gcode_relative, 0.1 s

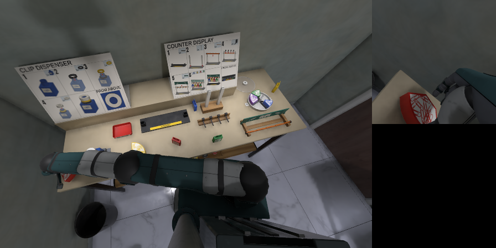R 109 794 52, 14 1 -99, -11 99 0, 41, tips 15 8 125, 15 86 126, 6 44 74. Base. Head 2 62. Camera 4 176 804, 47 2 -88, 4 -100 0

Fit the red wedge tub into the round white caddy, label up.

G91 G1 X0.1 Y0.0 Z-4.8 A0.0 B0.0 C0.0 S41.7
